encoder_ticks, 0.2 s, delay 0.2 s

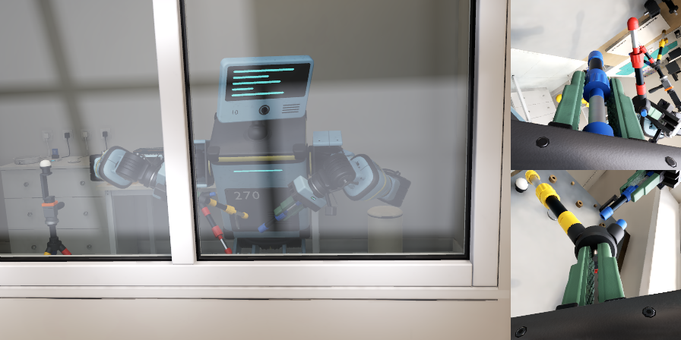R joints 130 58 -89 100 -32 57 62, 521 -147 296, -1 90 -44, 55 38 75, 6. L joints 109 38 -59 84 121 -82 80, 556 108 249, -16 -78 -61, 61 -56 56, 23. Torso joints 328. Base. Camera 2051 221 643, -98 -12 -17, -11 99 -4
3527,2705,1038,3184,1686,2702,2749,6,3287,2479,1382,3006,3420,1114,2957,23,328,0,0,2048

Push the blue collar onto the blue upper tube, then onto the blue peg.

3526,2705,1039,3183,1688,2701,2747,0,3251,2414,1428,2987,3519,1224,2995,0,328,0,0,2048
